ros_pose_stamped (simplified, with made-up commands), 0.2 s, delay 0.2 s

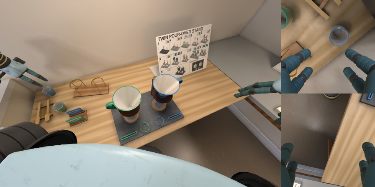R 362 -377 1021, 0 0 -100, 63 78 0, 112, tips 19 -66 131, 19 66 132, -19 66 132, -19 -66 131. L 351 639 930, 18 -5 -98, 24 97 -1, 57, tips 18 37 131, 19 -37 131, -19 -37 131, -19 37 131. Base. Head 12 57. Camera 120 15 1342, 53 11 -84, 20 -98 0
right_pose: {position: {x: 0.3623, y: -0.3774, z: 1.0214}, orientation: {x: 0.335, y: 0.942, z: 0.002, w: 0.002}}
right_gripper: {position: 0.1117}
right_thumb: {thumb_x: 0.0188, thumb_y: -0.0664, thumb_z: 0.1306}
right_index: {index_x: 0.0186, index_y: 0.0659, index_z: 0.1315}
right_middle: {middle_x: -0.0186, middle_y: 0.0661, middle_z: 0.1315}
right_ring: {ring_x: -0.0186, ring_y: -0.0658, ring_z: 0.1309}
left_pose: {position: {x: 0.3506, y: 0.6393, z: 0.9299}, orientation: {x: 0.119, y: 0.989, z: -0.016, w: 0.091}}
left_gripper: {position: 0.0574}
left_thumb: {thumb_x: 0.0184, thumb_y: 0.0366, thumb_z: 0.1310}
left_index: {index_x: 0.0186, index_y: -0.0371, index_z: 0.1308}
left_middle: {middle_x: -0.0186, middle_y: -0.0365, middle_z: 0.1313}
left_ring: {ring_x: -0.0186, ring_y: 0.0365, ring_z: 0.1312}
base: {forward: 0.0000, left: 0.0000, turn_left: 0.000}
head: {pan: 0.202, tilt: 1.001}

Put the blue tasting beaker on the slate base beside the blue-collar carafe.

right_pose: {position: {x: 0.3624, y: -0.3774, z: 1.0214}, orientation: {x: 0.335, y: 0.942, z: 0.002, w: 0.002}}
right_gripper: {position: 0.1112}
right_index: {index_x: 0.0186, index_y: 0.0652, index_z: 0.1317}
right_middle: {middle_x: -0.0186, middle_y: 0.0653, middle_z: 0.1316}
right_ring: {ring_x: -0.0186, ring_y: -0.0659, ring_z: 0.1308}
left_pose: {position: {x: 0.3466, y: 0.6774, z: 0.8775}, orientation: {x: 0.089, y: 0.991, z: -0.008, w: 0.101}}
left_gripper: {position: 0.0572}
left_thumb: {thumb_x: 0.0184, thumb_y: 0.0367, thumb_z: 0.1310}
left_index: {index_x: 0.0186, index_y: -0.0364, index_z: 0.1312}
left_middle: {middle_x: -0.0186, middle_y: -0.0368, middle_z: 0.1314}
left_ring: {ring_x: -0.0186, ring_y: 0.0360, ring_z: 0.1313}
base: {forward: 0.0001, left: 0.0001, turn_left: 0.000}
